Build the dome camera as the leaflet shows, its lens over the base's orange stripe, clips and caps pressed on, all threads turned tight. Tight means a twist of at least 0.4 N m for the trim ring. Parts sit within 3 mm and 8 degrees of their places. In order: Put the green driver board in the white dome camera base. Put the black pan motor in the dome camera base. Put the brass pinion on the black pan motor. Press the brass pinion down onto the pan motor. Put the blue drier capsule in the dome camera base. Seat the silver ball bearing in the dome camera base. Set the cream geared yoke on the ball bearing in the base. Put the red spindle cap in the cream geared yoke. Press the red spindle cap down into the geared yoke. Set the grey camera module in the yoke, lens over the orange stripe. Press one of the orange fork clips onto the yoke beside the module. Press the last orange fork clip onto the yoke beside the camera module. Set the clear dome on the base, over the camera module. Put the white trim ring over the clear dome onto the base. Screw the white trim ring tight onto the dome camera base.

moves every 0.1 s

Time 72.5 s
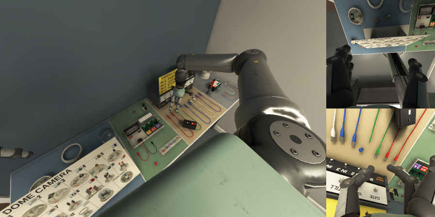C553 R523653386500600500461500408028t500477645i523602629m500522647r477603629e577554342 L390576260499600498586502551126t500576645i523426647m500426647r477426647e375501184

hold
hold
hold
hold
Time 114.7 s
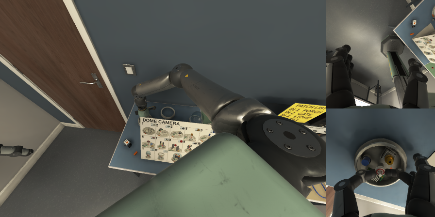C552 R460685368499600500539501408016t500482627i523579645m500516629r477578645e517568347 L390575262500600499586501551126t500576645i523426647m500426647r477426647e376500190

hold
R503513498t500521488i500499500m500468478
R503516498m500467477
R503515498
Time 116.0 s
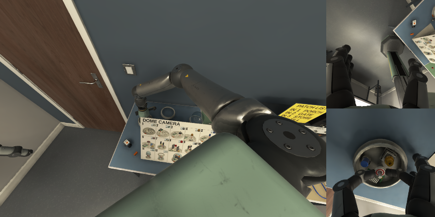C552 R461685367499600500539500408018t500480627i523577645m500517629r477578645e518569346 L390575262500600499586501551126t500576645i523426647m500426647r477426647e377500189

Rt500495501m500505500
Rt500495501
Rt500497501i500502499r500502499
Rt500499501i500511494m500502501r500512494
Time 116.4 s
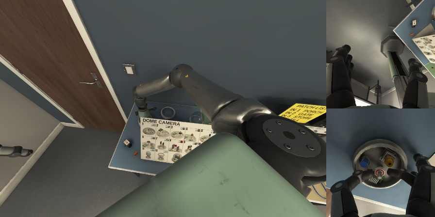C552 R461686366499600500539500408028t500476627i523579644m500521629r477580644e518569346 L390575262500600499586501551126t500576645i523426647m500426647r477426647e377500189

R501491500i500517490r500516491
R501476500t500500501i500516490
R501467500i500514490r500512491
R501467499r500509493e504476504
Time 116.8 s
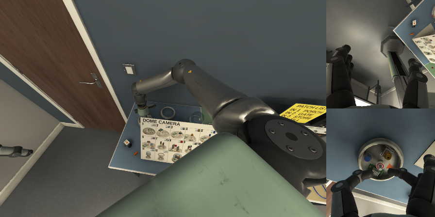C552 R461679367499600500539500408029t500476628i523594635m500522630r477594636e521563348 L390575262500600499586501551126t500576645i523426647m500426647r477426647e377500189

R501476499i500506495e501482502
R501488500m500501500r500504497e498494501
hold
Ri500501499r500501499
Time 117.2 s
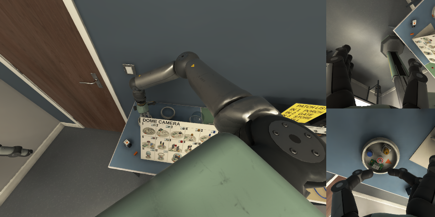C552 R461671367500600500539500408030t500475629i523602630m500523630r477603629e522558349 L390575262500600499586501551126t500576645i523426647m500426647r477426647e377500189

hold
R502492499
R503477500
R511468505500500500500
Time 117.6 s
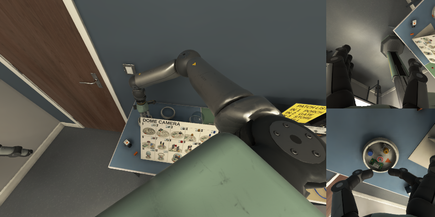C552 R461666367499600500539500408030t500475629i523602629m500523630r477602629e523555349 L390575262500600499586501551126t500576645i523426647m500426647r477426647e377500189

R524469511
R535475517
R541481521
R540486520
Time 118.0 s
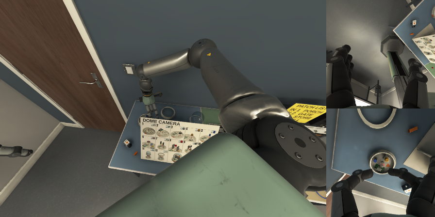C552 R474655374500600500539500408030t500475629i523602629m500523630r477603629e537548351 L390575262500600499586501551126t500576645i523426647m500426647r477426647e377500189

R534489516
R523492511
R510497504
hold
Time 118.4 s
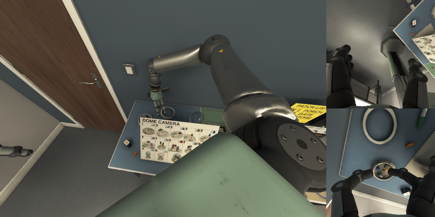C552 R484652379499600500539500408030t500475629i523602629m500523630r477603629e544546352 L390575262500600499586501551126t500576645i523426647m500426647r477426647e376500189

R500499499
hold
hold
B500499499
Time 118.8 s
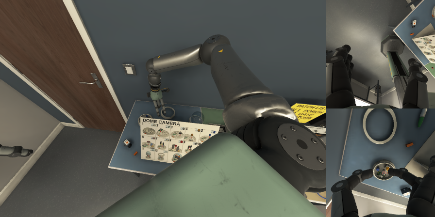C552 R484652379500600500539500408030t500475629i523602629m500523630r477603629e545546352 L390575262500600499586501551126t500576645i523426647m500426647r477426647e377500189

B497495492
B493487478
B487478462
B483471448
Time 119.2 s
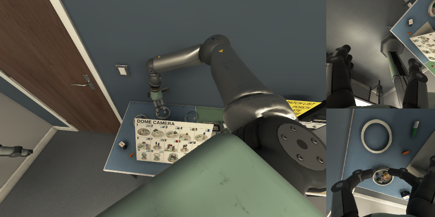C552 R486652379501600500539500408030t500475629i523602629m500523630r477603629e548546352 L391576262501600499586500552126t500576645i523426647m500426647r477426647e380500190

B479465438
B477462433
B476462433
B477463434
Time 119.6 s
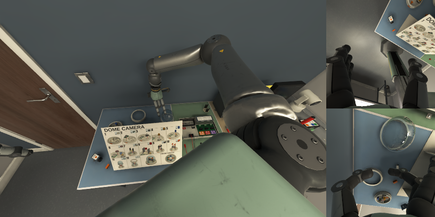C552 R484652379499600499539500408030t500475629i523602629m500523630r477603629e544545350 L390575261499600499586501551126t500576645i523426647m500426647r477426647e376500188

B480468441
B484474451
B488481464
B494489480
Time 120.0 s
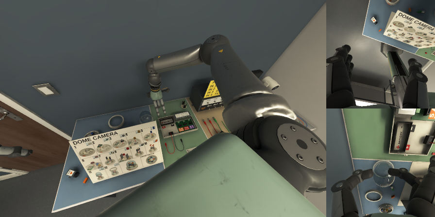C552 R483652379499600500539500408030t500475629i523602629m500523630r477603629e543546351 L390575262499600499586501551126t500576645i523426647m500426647r477426647e375500189

hold
hold
hold
hold
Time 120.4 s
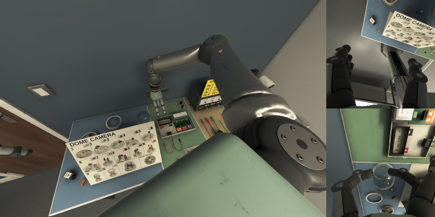C552 R484652379500600500539500408030t500475629i523602629m500523630r477603629e545546352 L390575262500600499586501552126t500576645i523426647m500426647r477426647e377500189

hold
hold
hold
hold
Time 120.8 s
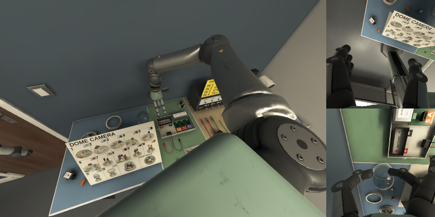C552 R484652379500600500539500408030t500475629i523602629m500523630r477603629e544546352 L390575262500600499586501551126t500576645i523426647m500426647r477426647e376500189

hold
hold
Rt500499502m500501502
Rt500489510m500511510
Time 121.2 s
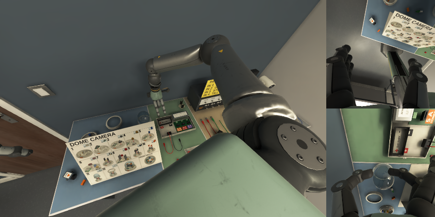C552 R484652379500600500539500408030t500475629i523602629m500523631r477603629e545546352 L390575262500600499586501551126t500576645i523426647m500426647r477426647e377500189

Rt500471518m500529517
Rt500456515m500543514
Rt500462509m500539507
Rt500475501m500525500
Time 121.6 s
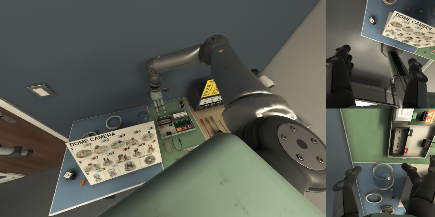C552 R484652379500600500539500408107t500438647i523602629m500563648r477603629e545546352 L390575262500600499586501551126t500576645i523426647m500426647r477426647e376500189

Rt500486498
Rt500493498
hold
R508501503500501499500t500502499m500497500
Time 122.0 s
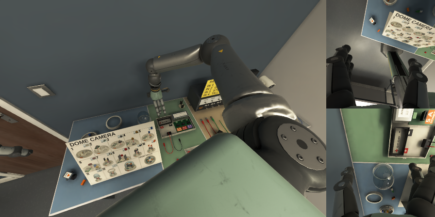C552 R484652379500600500539500408126t500425645i523602629m500574647r477603629e545546352 L390575262500600499586501551126t500576645i523426647m500426647r477426647e377500189

R522505512500503498500t500506500m500493500
R535509520499505497500t500509500m500491500
R543512524498506496500t500510500m500490500
R547514526498506495500t500510499m500490499
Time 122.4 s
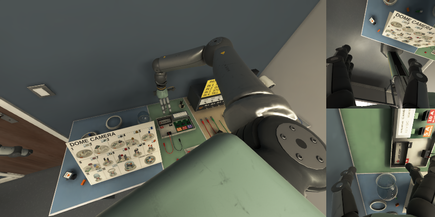C552 R497656387504600498533497406113t500434646i523602629m500564647r477603629e548548352 L390575262500600499586501551126t500576645i523426647m500426647r477426647e377500189

R548514527499506494500t500508499m500489499
R548513527499506494500t500506499m500489499e499517500
R546512526499506495500t500506500m500489500
R543513524499506496500t500506500m500489501
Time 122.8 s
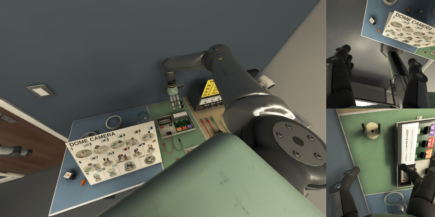C552 R518662399512599495523492403091t500442645i523602629m500551646r477603629e549554352 L390575262500600499586501551126t500576645i523426647m500426647r477426647e377500189

R534515519499504496500t500508500m500489501
R523514512499503497500t500509500m500495500
R510506505t500509500m500495500
Rt500509500m500496500
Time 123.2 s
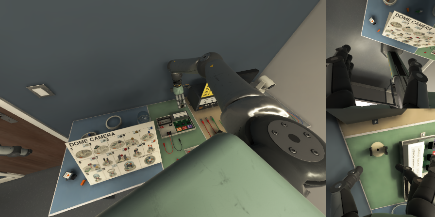C552 R528668406515599492518489402074t500450645i523602629m500542647r477603629e545560351 L390575262500600499586501551126t500576645i523426647m500426647r477426647e377500189

Rt500509500m500497500
Rt500501500m500494499
Rt500512499i500498502m500476495r500496504
R501500499t500498500i500501500m500501500r500500501
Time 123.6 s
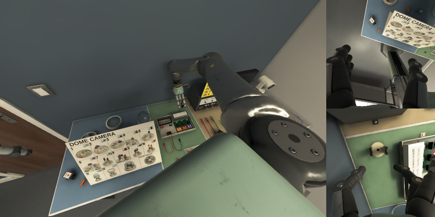C552 R528667406515599492518490402059t500456645i523602629m500534646r477602629e545560352 L390575262500600499586501551126t500576645i523426647m500426647r477426647e376500189

R510504500t500501500m500505501
R521509502499501499500t500503500m500509502e498515497
R522516502t500502500m500506501r500501499e493525496
R515523500499501500500m500503500e486528495
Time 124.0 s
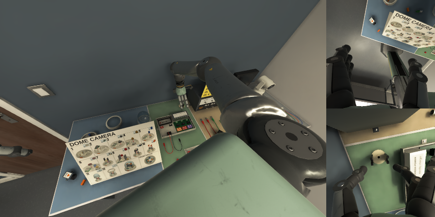C552 R535672407516598491517488402059t500460645i523603629m500537647r477601631e545566351 L390575262500600499586501551126t500576645i523426647m500426647r477426647e376500189

R508522499r500502498
R501515499
R499507498
hold
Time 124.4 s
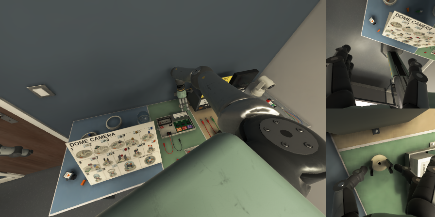C552 R536680407516598490517488402061t500460645i523603629m500539647r477601631e541573349 L390575262500600499586501551126t500576645i523426647m500426647r477426647e376500189

R501498498
hold
hold
hold
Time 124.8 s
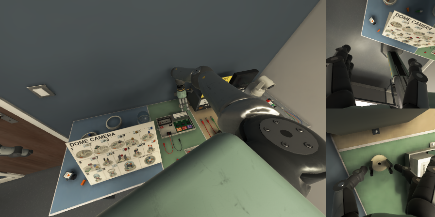C552 R536680407516598490516488402062t500460645i523603629m500539647r477601631e541573349 L390575262500600499586501551126t500576645i523426647m500426647r477426647e376500189

hold
R501499497
hold
hold
hold
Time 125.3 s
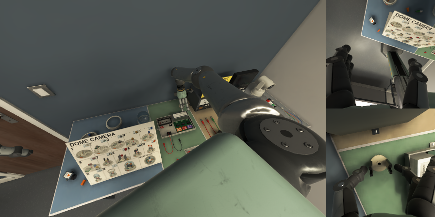C552 R536680407516598490516488402061t500460645i523603629m500539647r477601631e541573349 L390575262500600499586501551126t500576645i523426647m500426647r477426647e376500189

Rt500503500m500497500r500502498
Rt500505500m500495500
hold
Rt500505500m500495500r500502498
Rt500505500m500495500
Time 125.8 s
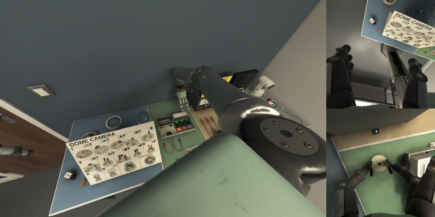C552 R536680407516598490516488402052t500465645i523603629m500534647r477600631e541573349 L390575262500600499586501551126t500576645i523426647m500426647r477426647e376500189

Rt500505500m500495500
Rt500505500m500495500
Rt500501500m500499500
Rt500504499i500498502m500494499r500502498
Rt500507498i500495504m500489497r500498501
Ri500494505r500495504
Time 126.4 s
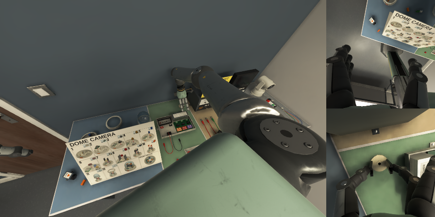C552 R536680407516598490516488402045t500468645i523602630m500531647r477599632e541573349 L390575262500600499586501551126t500576645i523426647m500426647r477426647e376500189

Rt500507498i500494505m500489497r500493505
Ri500494505m500489498r500495504
Ri500494505r500497502
Ri500493505
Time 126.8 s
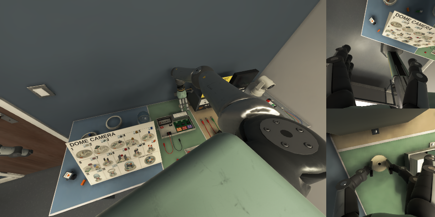C552 R537680407516598490516488402045t500468645i523596635m500530646r477591639e541573349 L390575262500600499586501551126t500576645i523426647m500426647r477426647e376500189

R500497498t500509498m500486497
R497484495t500515496i500498501m500477493
R491470490t500520494i500497502m500470490r500497502
R480465480i500496502r500496502
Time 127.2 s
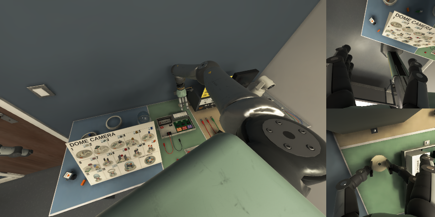C552 R535674405516598491517488402043t500468645i523590639m500529646r477590639e547566350 L390575262500600499586501551126t500576645i523426647m500426647r477426647e376500189

R470467471t500520494i500495503
R465470467r500497502
R463472467i500496502r500495502e501480501
R463473468e494478502
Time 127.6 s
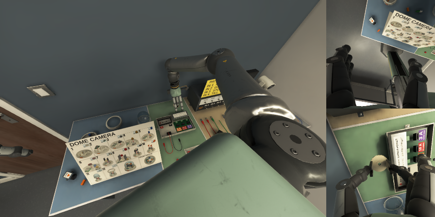C552 R522661394516598491517489402043t500469644i523585642m500529646r477586641e554555351 L390575262500600499586501551126t500576645i523426647m500426647r477426647e376500189

R463473468e489478501
R463473467i500497501r500496502e485477500
R465473468e485478500
R470476472i500497501r500497502e483480499
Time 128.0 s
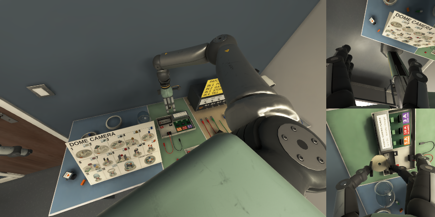C552 R504648379516598491517489402043t500469644i523581644m500529646r477580644e550545351 L390575262500600499586501551126t500576645i523426647m500426647r477426647e377500189

R476482478i500497501e485486499
R487490487e491494499
R496496496
hold
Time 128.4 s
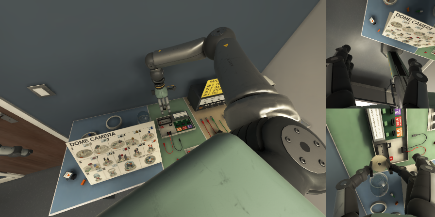C552 R498643373516598491517488402043t500469644i523578645m500529646r477578645e546540351 L390575262500600499586501551126t500576645i523426647m500426647r477426647e377500189

hold
hold
R501499499
hold
R501499500
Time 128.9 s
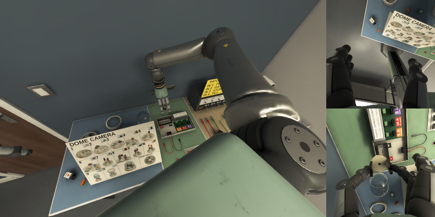C552 R498643373516598491517488402043t500469644i523578645m500529646r477578645e546540351 L390575262500600499586501551126t500576645i523426647m500426647r477426647e377500189

hold
hold
hold
B501503502
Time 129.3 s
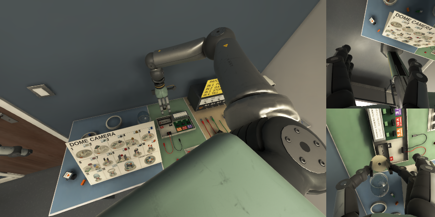C552 R498643373516598491517488402043t500469644i523578645m500529646r477578645e546540351 L390575262500600499586501551126t500576645i523426647m500426647r477426647e377500189

B505511509
B511523519
B516536528
B519545535
